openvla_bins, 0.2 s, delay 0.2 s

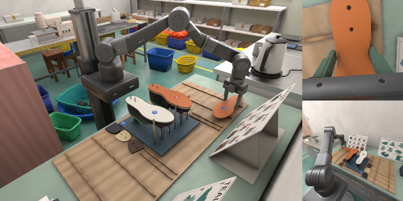R 440 5 1040, 3 82 57, 63 43 -65, 62. Base. Camera 650, -3 -83 -56

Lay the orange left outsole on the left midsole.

102 106 103 127 110 115 133 128 128 128
